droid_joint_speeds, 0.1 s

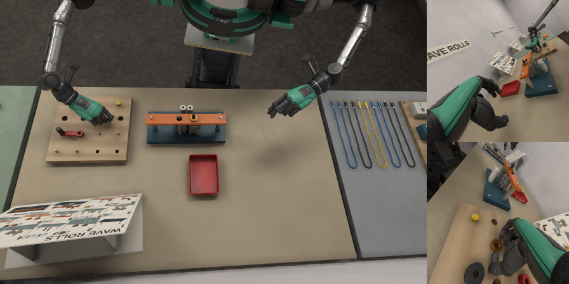R joints 27 77 -41 82 123 -68 -91, 402 -407 31, 1 6 -100, 22 97 6, 23, tips 17 20 107, 17 74 108, 7 43 74, -10 40 66, -21 39 59. L joints 91 114 -109 136 144 -26 -78, 338 243 175, 32 -39 -87, -55 67 -50, 50, tips 15 -14 124, 24 -79 126, 6 -79 126, -10 -41 66, -22 -39 59. Torso joints 320. Base. Camera 827 5 924, -41 3 -91, -13 99 9

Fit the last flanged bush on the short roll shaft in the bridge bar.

[-0.01, -0.05, -0.01, -0.03, -0.03, 0.02, -0.02, 0.76, 0.000, 0.000, 0.000, 0.000, 0.000, 0.000, 0.000, 0.000, 0.000, 0.000, 0.000, 0.000, 0.000, 0.000, 0.000, 0.00, 0.00, 0.00, 0.00, 0.00, 0.00, 0.00, 0.48, 0.000, 0.000, 0.000, 0.000, 0.000, 0.000, 0.000, 0.000, 0.000, 0.000, 0.000, 0.000, 0.000, 0.000, 0.000, 0.000, 0.000, 0.000, 0.00]
